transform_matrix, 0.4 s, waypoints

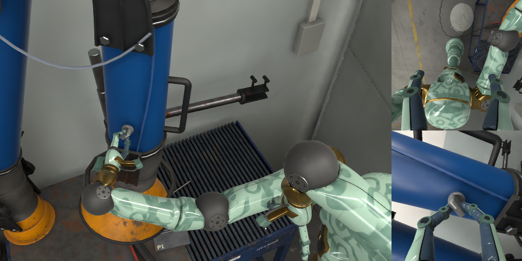R 413 -411 1604, -57 -82 -2, -17 15 -97, 6, tips 0 -8 96, 0 9 97. L 247 -22 1706, 0 0 -100, 0 -100 0, 83, tips 0 50 96, 0 -49 97. Camera 494 175 2270, -27 -60 -75, -91 41 -1
right matrix: -0.803 -0.172 -0.571 0.413 0.552 0.148 -0.821 -0.411 0.226 -0.974 -0.023 1.604; gripper: 0.006; thumb: 0.000 -0.008 0.096; index: 0.000 0.009 0.097
left matrix: 1.000 0.000 -0.002 0.247 0.000 -1.000 0.001 -0.022 -0.002 -0.001 -1.000 1.706; gripper: 0.083; thumb: 0.000 0.050 0.096; index: 0.000 -0.049 0.097

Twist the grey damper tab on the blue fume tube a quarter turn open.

right matrix: -0.805 -0.166 -0.569 0.421 0.552 0.142 -0.822 -0.404 0.217 -0.976 -0.023 1.604; gripper: 0.033; thumb: 0.000 -0.024 0.096; index: 0.000 0.025 0.097
left matrix: 1.000 0.000 -0.001 0.250 0.000 -1.000 0.000 -0.023 -0.001 0.000 -1.000 1.705
